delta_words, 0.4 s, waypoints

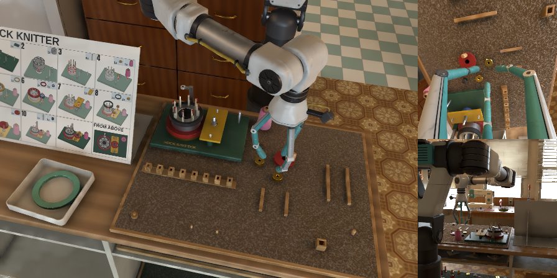R 190 699 607, 0 100 1, -77 0 -64, 45, tips 0 -29 199, 25 15 200, -25 15 200. Base. Camera 1583, 3 72 69, 100 -4 0

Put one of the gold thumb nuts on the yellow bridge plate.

R right 13 down 33 near 10 tipnear 1 open 1t500500501i500500500m500500500 B500500500
